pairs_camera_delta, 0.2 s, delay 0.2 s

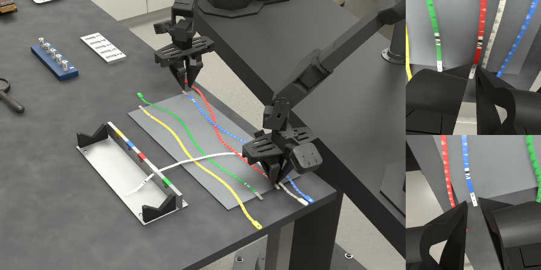R -43 -128 1577, -1 80 59, -82 33 -46, 16. L 149 93 1298, -1 81 59, 90 -25 36, 6. Camera 859, 1 -81 -59

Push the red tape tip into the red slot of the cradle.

L: position x=-37 y=-30 z=+7 rotation rx=-1.6 ry=+15.7 rz=+11.1 grip=-1
